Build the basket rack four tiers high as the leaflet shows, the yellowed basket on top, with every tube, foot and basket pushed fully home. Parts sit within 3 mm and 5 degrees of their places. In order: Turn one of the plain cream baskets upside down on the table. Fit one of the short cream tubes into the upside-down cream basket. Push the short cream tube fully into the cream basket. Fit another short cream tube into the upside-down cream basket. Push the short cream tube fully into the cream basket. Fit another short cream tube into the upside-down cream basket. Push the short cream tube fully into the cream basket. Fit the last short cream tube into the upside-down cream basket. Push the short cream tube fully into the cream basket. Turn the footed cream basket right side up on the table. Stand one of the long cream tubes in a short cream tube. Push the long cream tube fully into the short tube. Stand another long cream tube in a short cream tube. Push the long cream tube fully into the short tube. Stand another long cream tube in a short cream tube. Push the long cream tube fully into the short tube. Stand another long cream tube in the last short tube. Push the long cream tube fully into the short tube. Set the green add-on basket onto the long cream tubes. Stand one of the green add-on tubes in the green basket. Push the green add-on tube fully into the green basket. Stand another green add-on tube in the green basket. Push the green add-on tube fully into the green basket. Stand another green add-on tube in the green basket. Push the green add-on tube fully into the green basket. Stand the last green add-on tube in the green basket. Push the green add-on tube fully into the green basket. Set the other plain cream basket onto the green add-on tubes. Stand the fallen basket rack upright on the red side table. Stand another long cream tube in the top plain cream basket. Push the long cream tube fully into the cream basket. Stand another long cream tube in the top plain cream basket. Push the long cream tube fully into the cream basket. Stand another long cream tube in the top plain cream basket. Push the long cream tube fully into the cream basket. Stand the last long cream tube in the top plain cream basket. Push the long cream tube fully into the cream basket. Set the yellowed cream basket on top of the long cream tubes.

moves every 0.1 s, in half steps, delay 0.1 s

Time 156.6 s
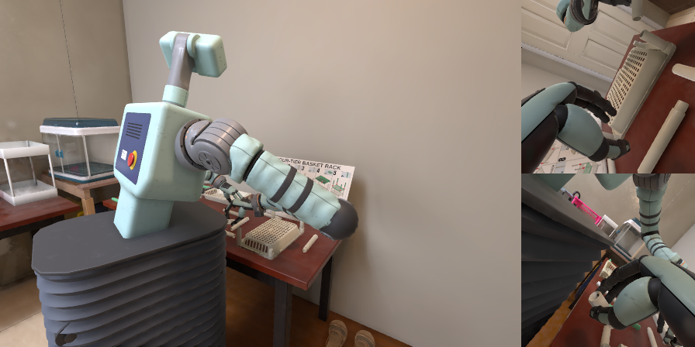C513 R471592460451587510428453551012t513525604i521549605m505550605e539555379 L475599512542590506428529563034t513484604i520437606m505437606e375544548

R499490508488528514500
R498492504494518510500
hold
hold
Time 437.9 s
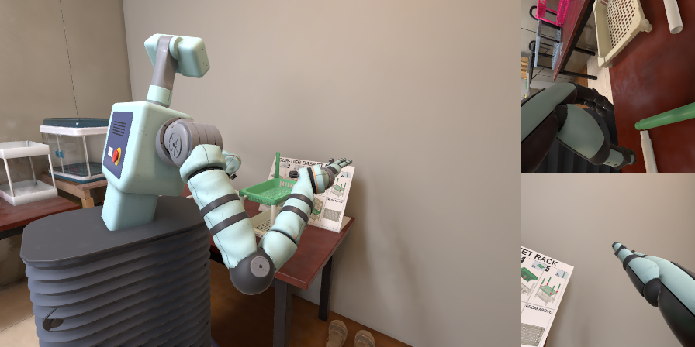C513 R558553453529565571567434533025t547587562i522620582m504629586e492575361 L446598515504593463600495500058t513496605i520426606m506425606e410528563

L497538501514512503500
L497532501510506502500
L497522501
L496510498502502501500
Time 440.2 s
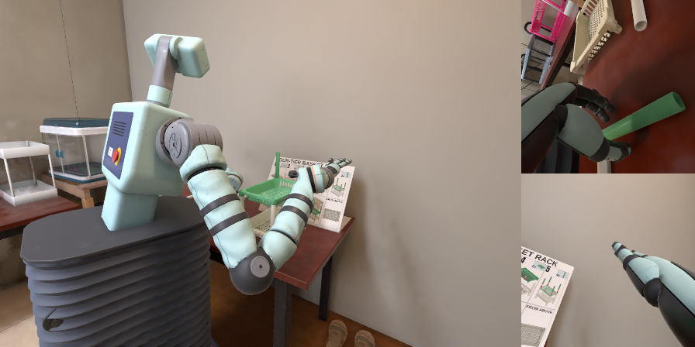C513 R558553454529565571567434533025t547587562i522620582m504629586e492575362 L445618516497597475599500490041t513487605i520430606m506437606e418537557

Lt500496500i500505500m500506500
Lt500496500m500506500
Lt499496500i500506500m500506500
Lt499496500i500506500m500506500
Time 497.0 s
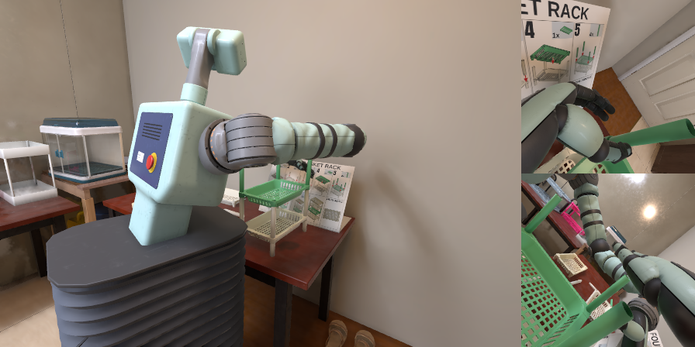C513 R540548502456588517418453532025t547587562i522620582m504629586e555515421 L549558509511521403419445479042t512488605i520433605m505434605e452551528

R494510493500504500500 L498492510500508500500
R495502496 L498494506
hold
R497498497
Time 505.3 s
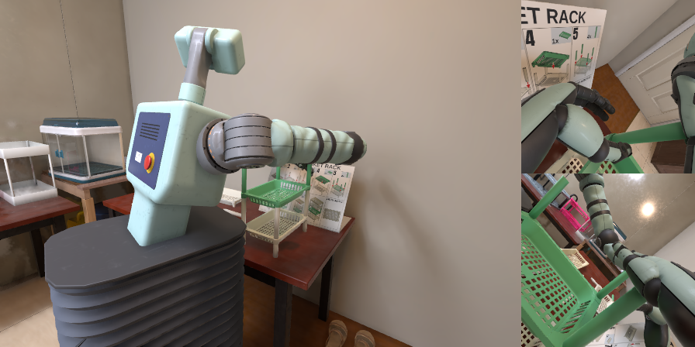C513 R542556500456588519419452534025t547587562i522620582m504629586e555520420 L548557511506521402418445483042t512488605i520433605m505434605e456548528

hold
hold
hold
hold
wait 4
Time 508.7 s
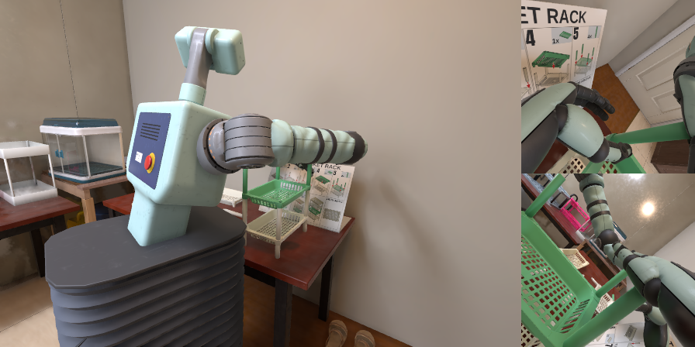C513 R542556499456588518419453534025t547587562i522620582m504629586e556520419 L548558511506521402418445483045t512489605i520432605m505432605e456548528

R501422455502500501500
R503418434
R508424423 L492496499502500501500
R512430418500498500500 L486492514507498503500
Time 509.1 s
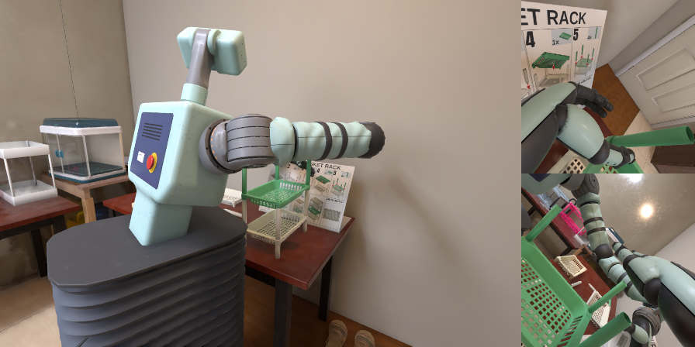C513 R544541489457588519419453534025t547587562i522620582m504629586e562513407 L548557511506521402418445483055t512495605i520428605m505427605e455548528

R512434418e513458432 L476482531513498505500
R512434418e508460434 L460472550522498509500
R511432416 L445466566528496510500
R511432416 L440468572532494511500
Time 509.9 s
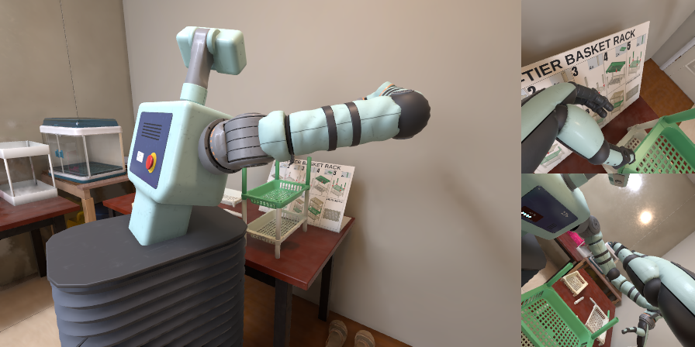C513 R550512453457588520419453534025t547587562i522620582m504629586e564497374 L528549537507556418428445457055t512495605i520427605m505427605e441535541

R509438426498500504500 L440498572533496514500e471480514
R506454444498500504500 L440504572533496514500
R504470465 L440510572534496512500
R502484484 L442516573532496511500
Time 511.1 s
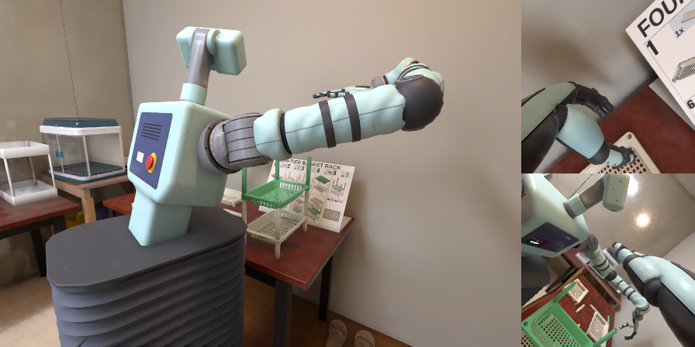C513 R553500438455587519420451535025t547587562i522620582m504629586e561492362 L490566587491597476447475419055t512495605i520427605m505427605e415530547

L450554559528496510500
L452558558527496509500
L454560554527496509500
L457560552527496509500
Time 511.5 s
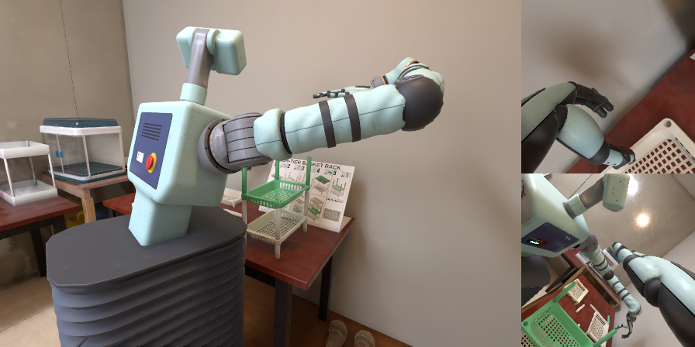C513 R553500438455587519420451535025t547587562i522620582m504629586e561492362 L479579601483598496451488414055t512495605i520427605m505427605e410534546

L461558547523496507500
L472544532517498505500
L482528518512498503500
L492512508
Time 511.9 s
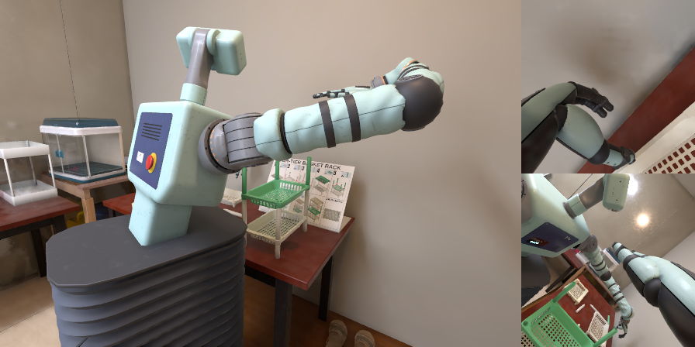C513 R553500438455587519420451535025t547587562i522620582m504629586e561492362 L472590610478597510453499412055t512495605i520427605m505427605e408539544

L497502501
L499498497
hold
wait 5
B499503500
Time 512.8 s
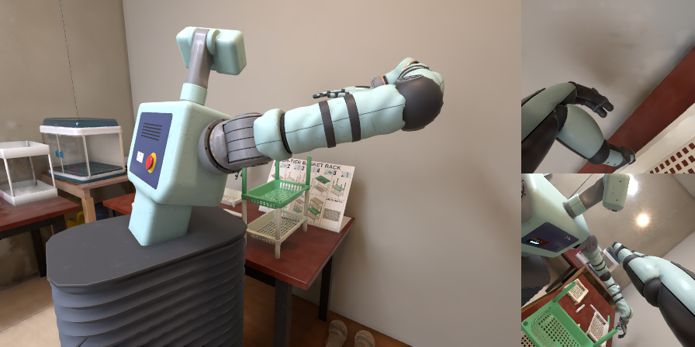C513 R553500438455587519420451535025t547587562i522620582m504629586e561492362 L471591611478597512454500411055t512495605i520427605m505427605e408540544

B497511500
B493522500
L492500503500500500500 B489533500
B486543500
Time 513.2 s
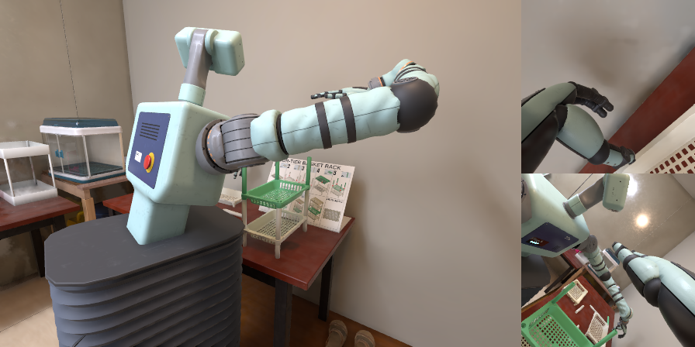C513 R550500440454587519420451534025t547587562i522620582m504629586e556492365 L468591614477597512454500411055t512495605i520427605m505427605e404540547

B484551500
B483556500
B482559500
B481560500
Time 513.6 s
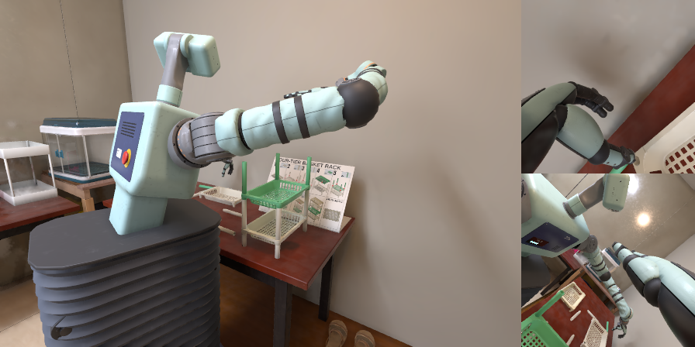C513 R530500454455587519420451534025t547587562i522620582m504629586e537492378 L448591627477597512454500411055t512495605i520427605m505427605e385540559

R498498499 B481558500
B483553501
B485547501
B488539500
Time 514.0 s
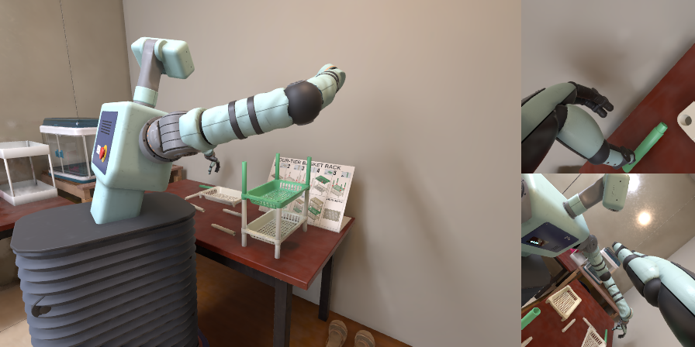C513 R507499469455587518420452535025t547587562i522620582m504629586e515493393 L425592642477597512454500411055t512495605i520427605m505427605e363540574

B491528500
B495517500
hold
hold
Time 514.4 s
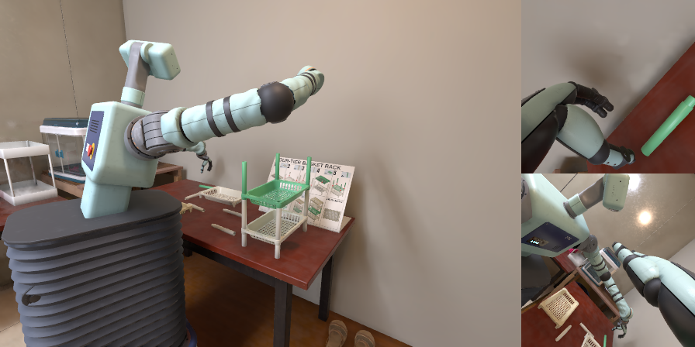C513 R495500477455587518420452535025t547587562i522620582m504629586e504493400 L413592649477597512454500411055t512495605i520427605m505427605e351540582

hold
hold
hold
L496518500
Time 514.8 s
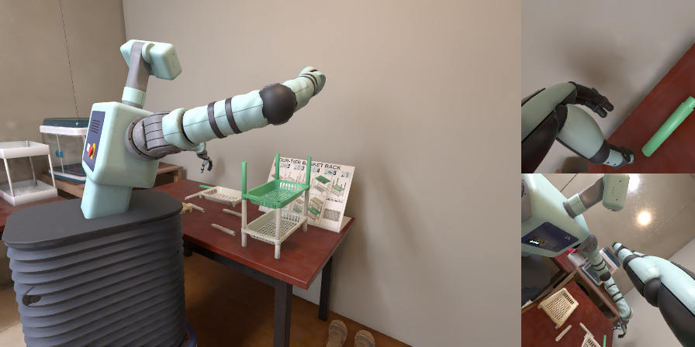C513 R496500476455587519420451534025t547587562i522620582m504629586e504493401 L414591649477597512454500411055t512495605i520427605m505427605e351540582

R499498497 L495542502
L495560502
L495564502
L496550500
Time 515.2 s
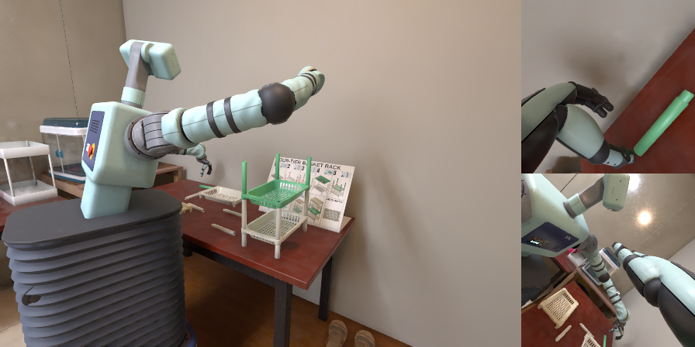C513 R496500476455587519420451535025t547587562i522620582m504629586e504493401 L413600650477597511454499411055t512495605i520427605m505427605e353543581

L496530498
L499510497
L499500497
L499496497
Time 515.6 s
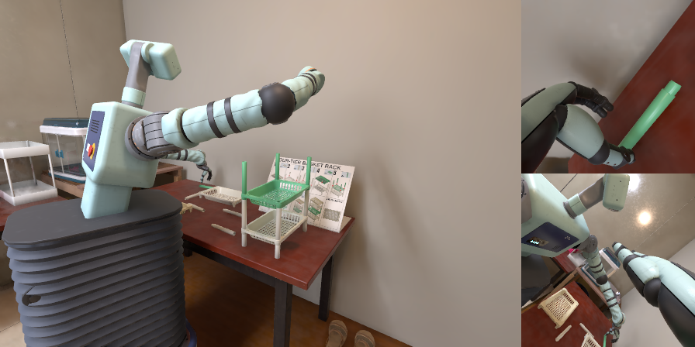C513 R496500476455587519420451535025t547587562i522620582m504629586e504493400 L413608650477597512454500411055t512495605i520427605m505427605e355547579

hold
L499498497t500497500i500503500m500503500
L499506497t500495500i500506500m500505500
L501516498m500505500
L503526499501500498500t500496500i500505500m500505500
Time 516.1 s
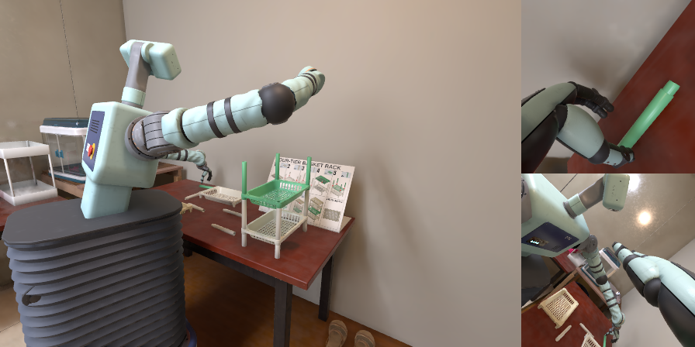C513 R496500476455587519420451535025t547587562i522620582m504629586e504493400 L413610650477597512454500411050t512493605i520430605m505429605e355548579

L502530496t500496500i500505500m500505500
L500526496t500496500i500505500m500505500
L499520497t500496500i500505500m500505500
L499512497t500496500i500505500m500505500
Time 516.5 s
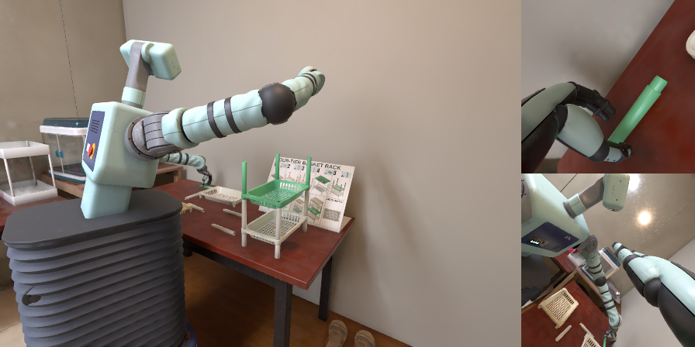C513 R496500476455587518420451535025t547587562i522620582m504629586e504493400 L413616650478597512454500411039t512488605i520437605m505435605e358550578

L499506497t500496500i500504500m500505500
Lt500495500i500504500m500506500
Lt500495500i500504500m500506500
Lt500495500i500504500m500506500
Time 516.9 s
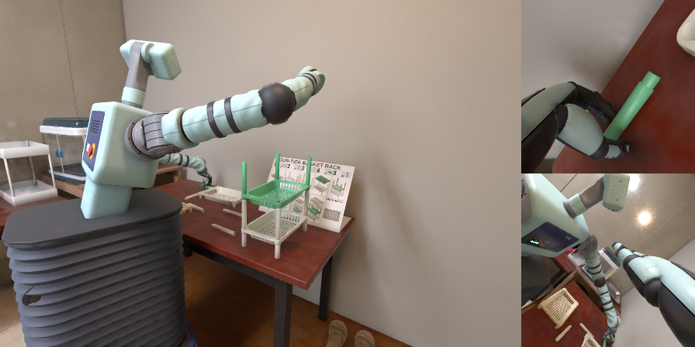C513 R496500476455587519420451535025t547587562i522620582m504629586e504493400 L413619650478597512454500411029t512483605i520442605m505442606e359552577

Lt500495500i500504500m500506500
Lt500495500i500504500m500506500
L498496499t500495500i500505500m500506500
Lt500497500i500505500m500501500
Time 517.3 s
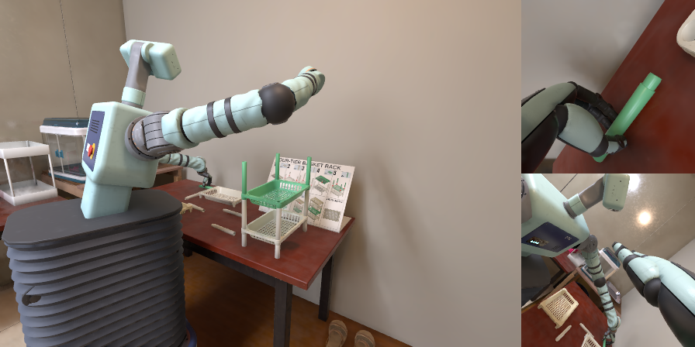C513 R496500476455587519420451535025t547587562i522620582m504629586e504493400 L413619650478597512454500411017t513478605i520447605m505449606e359552577

Lt500500499i500505500m500500499
L499490497t500495498i500501499m500504498
L499480497t501488497i499503498m500507497
L499468497t502483496i499505498m500509497
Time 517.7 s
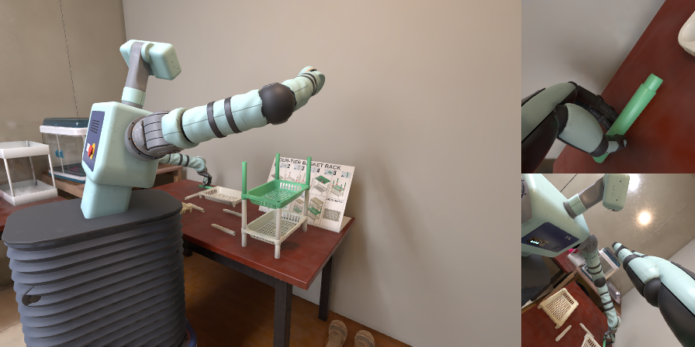C513 R496500476455587519420451535025t547587562i522620582m504629586e504493400 L413618650478597512454500411015t513478605i520450606m505450605e359551577

L497458497t502483495i499506498
L498454499t501484495i499507498m499509496
L498458499
L499476497
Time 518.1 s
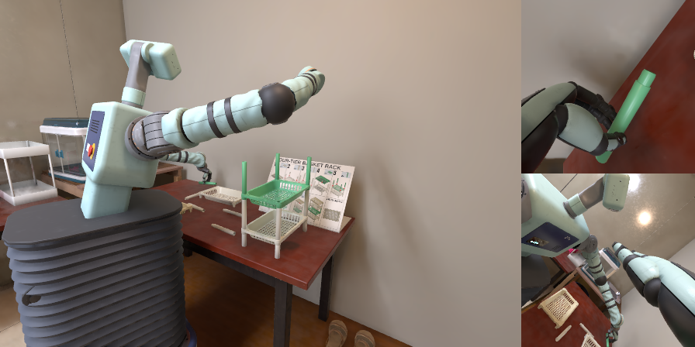C513 R496500476455587519420451534025t547587562i522620582m504629586e504493400 L413610650478597512454501411012t513475604i520450605m506451606e356548579

hold
hold
L490484492500498500500
L478474485500492500500
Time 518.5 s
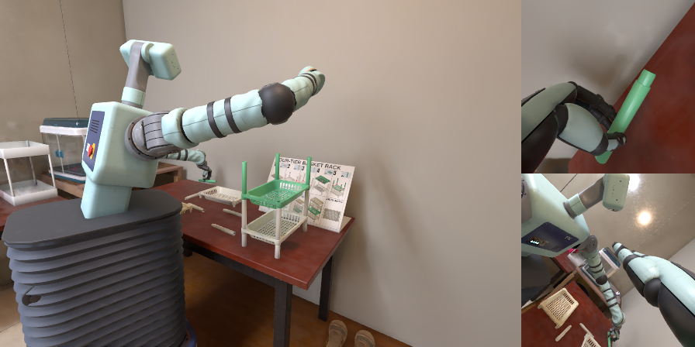C513 R496500476455587518420451535025t547587562i522620582m504629586e504493400 L414608650478597512454500411012t513475604i520450605m506451606e355547579

L462476471499484502500e462486502
L445482460499478502500
L431490452499472502500
L423500446498470504500
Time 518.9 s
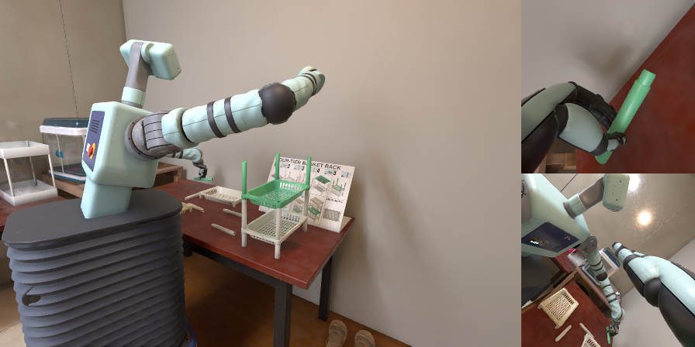C513 R496500476455587519420451534025t547587562i522620582m504629586e504493400 L406604644476597510463500407012t513475604i520450605m506451606e345544579

L420504443498468504500
L420506443497466503500
L423508446497468503500
L428510449498470504500e463484491
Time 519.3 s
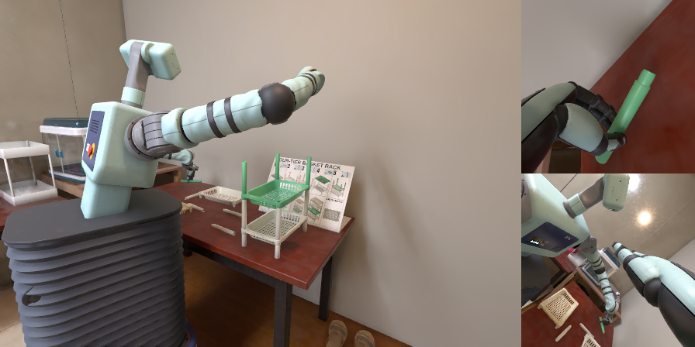C513 R496500476455587519420451535025t547587562i522620582m504629586e504493401 L388605632473596503486499401012t513475604i520450605m506451606e331542576

L440520458498476504500
L457530469497482503500
L473536482497488503500
L487540490499494502500
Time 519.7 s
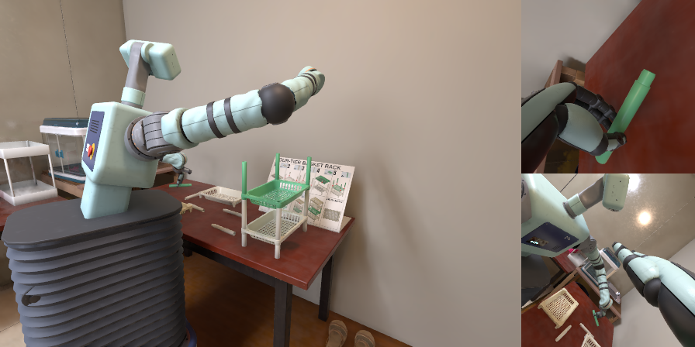C513 R496500476455587519420451535025t547587562i522620582m504629586e504493401 L376610623471596497504498400012t513475604i520450605m506451606e324540574

L495534496
L499522497
L501512498
L498506499
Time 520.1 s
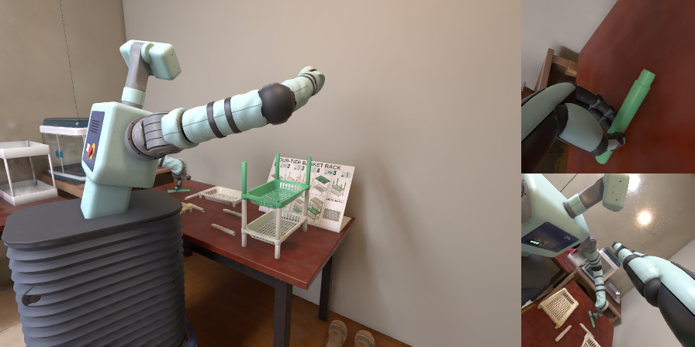C513 R496500476455587518420451535025t547587562i522620582m504629586e504493401 L374617622471595496507498400012t513475604i520450605m506451606e325545572

hold
hold
hold
Lt500492498i499504499m500505498
Lt501500500i500501500m500501500
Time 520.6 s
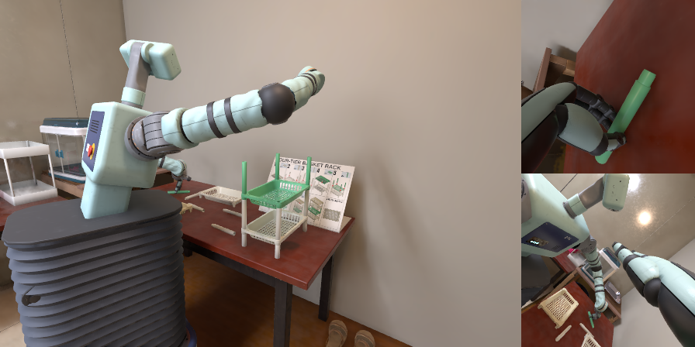C513 R496500476455587519420451535025t547587562i522620582m504629586e504493401 L374619622471595496507498400012t513475604i520449605m506451606e325545572

Lt500501500i500499500m500499500
Lt500501500i500498500m500498500
Lt500501500i500497500m500497500
Lt500502500i500497500m500497500
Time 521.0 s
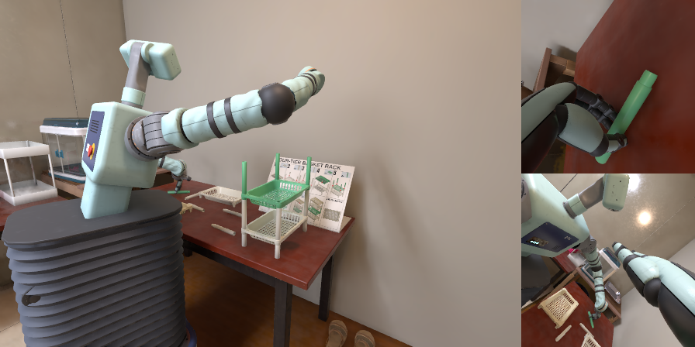C513 R496500476455587518420451535025t547587562i522620582m504629586e504493401 L374619622471595496507498400016t514477605i520448606m506449606e325545572

Lt499508500i500491500m500489500
Lt499513500i500487500m500485499
Lt500516500i501483500m499483499
Li500484499m499488499
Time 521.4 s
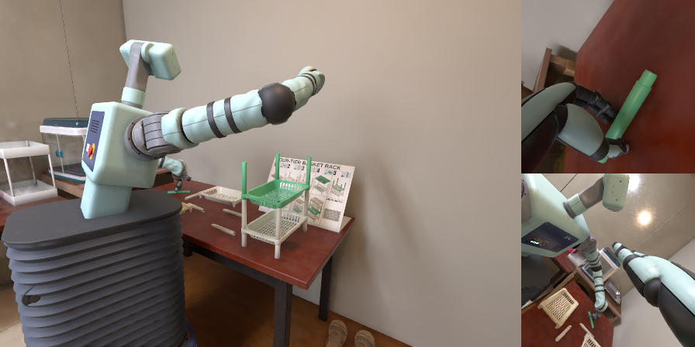C513 R496500476455587519420451535025t547587562i522620582m504629586e504493401 L374619622471595496507498400037t513486605i520437606m506436606e325545572

Lt500505500i500487499
Li500494499
Li500501500
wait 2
Li500502500
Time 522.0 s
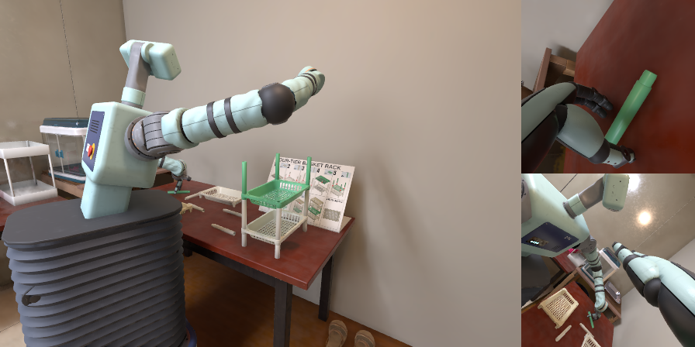C513 R496500476455587518420451535025t547587562i522620582m504629586e504493401 L374619622471595496507498400055t513494605i520426605m505427605e325545572

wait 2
L501486498
L501466498
L498444499
L498422499
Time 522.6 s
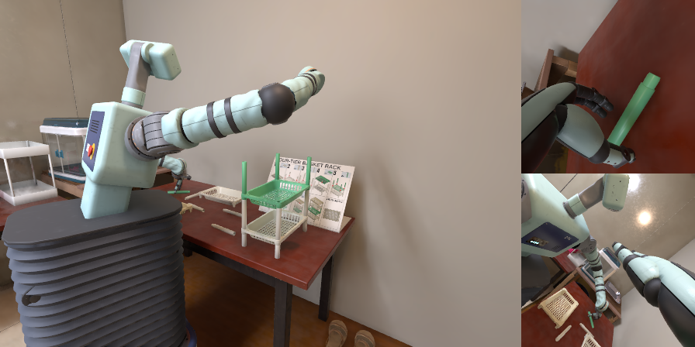C513 R496500476455587518420451535025t547587562i522620582m504629586e504493401 L374615622471596496507498400054t513494605i520427605m505427605e324544573

L499408497
L499404497
L498404499
L498408499
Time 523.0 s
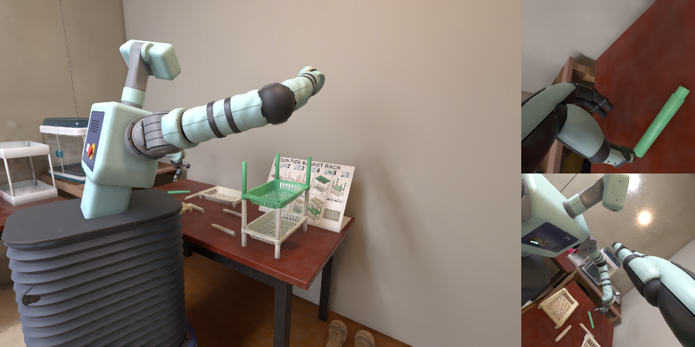C513 R496500476455587518420451534025t547587562i522620582m504629586e504493401 L374597622471596496507498400054t513494605i520427605m505427605e321531575

L498422499
L498446499
L498468499
hold
